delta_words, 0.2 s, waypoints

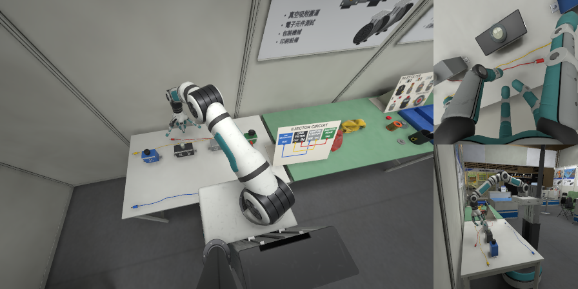R -230 797 598, 3 98 -19, -33 19 93, 27, tips 0 -21 147, 109 -35 133, 12 17 147, -13 17 147, -111 -36 131. Base. Camera 976, 0 86 51, 100 0 0

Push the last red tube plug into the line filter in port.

R left 49 down 8 away 7 tipaway 2 cw 8 tipleft 4 open 1t500500500i504499496m500500500r500500500l498499498 B500500500
